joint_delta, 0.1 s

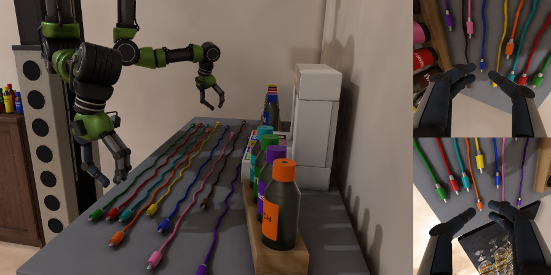R joints 45 -16 111 -15 -106 -39, 302 -442 119, 38 -14 -92, 92 -9 39, 22, tips 0 -20 145, 12 19 146, -12 19 146. L joints 26 -12 108 -13 -108 -31, 381 374 119, 39 6 -92, -92 9 -39, 22, tips 0 20 145, 12 -19 146, -12 -19 146. Torso joints 765. Base. Camera 622 -1010 396, -19 94 -29, 98 20 0

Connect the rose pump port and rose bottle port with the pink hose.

R503497504499500497501t500500500i500500500m500500500 L502496505500501498501t500500500i500500500m500500500 B537508522
